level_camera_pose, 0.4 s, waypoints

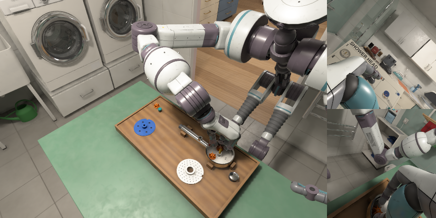R 187 628 415, 1 100 0, 93 0 -36, 11, tips 22 36 153, 23 79 155, 9 56 79. L 251 425 102, -94 19 27, 28 7 96, 119, tips 21 13 152, 30 -130 154, 6 -130 154. Camera 701, -3 71 70, 100 5 0
R547657354501600500593500464011t500500500i500500500m500500500 L563606276406519527528507596119t500500500i500500500m500500500

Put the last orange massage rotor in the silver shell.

R547645354501600500593500464017t499496500i499505499m499498514
